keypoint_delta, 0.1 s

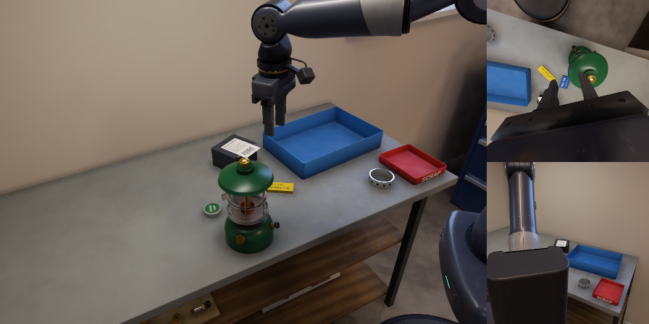R 49 380 688, 0 100 0, -53 0 -85, 42. Base. Camera 710, -3 57 82, 100 6 0

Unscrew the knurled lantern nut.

R456509486502499499497499502
